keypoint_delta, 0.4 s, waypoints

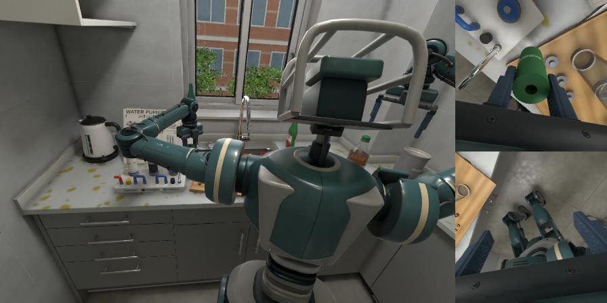R 522 227 603, 0 100 0, 74 0 -67, 110. L -140 502 872, 1 100 0, 73 0 68, 41. Base. Camera 686, 3 50 87, 100 -7 0

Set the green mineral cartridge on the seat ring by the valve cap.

R500500500 L419510509491500493507499508 B500500500
